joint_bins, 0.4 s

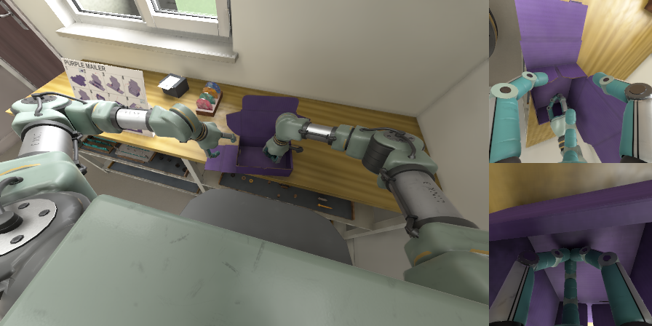R joints 71 11 -101 76 92 -76 -58, 528 1 13, 11 10 -99, -87 49 -4, 0, tips 0 -8 142, 6 3 142, -6 4 143. L joints 69 59 -90 135 66 -81 -28, 448 207 154, 48 -19 -86, 64 74 19, 74, tips 0 45 147, 39 -22 146, -39 -22 146. Torso joints 421. Base. Head 15 59. Camera 88 19 660, 49 13 -86, 26 -97 0

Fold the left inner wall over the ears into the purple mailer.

128 128 128 128 128 128 128 0 128 129 128 128 128 128 129 127 127 108 140 122 128 97 141 112 133 128 128 128 128 128 128 128 128 128 128 128 128 128 128 128
